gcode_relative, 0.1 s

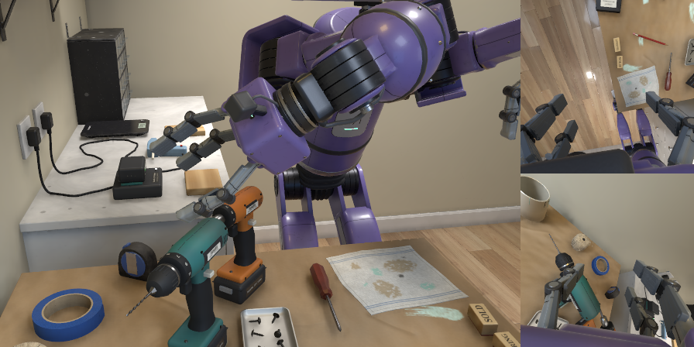R 608 -426 298, -25 -78 -58, -83 -13 54, 84. L 582 125 323, 0 0 -100, 0 -100 0, 128. Camera 1223 -433 545, -92 16 -36, 17 98 0

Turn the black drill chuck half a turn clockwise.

T1 G91 G1 X9.4 Y5.1 Z-6.9 A-1.0 B4.9 C2.6 S80.6
T2 G91 G1 X-0.1 Y0.6 Z0.0
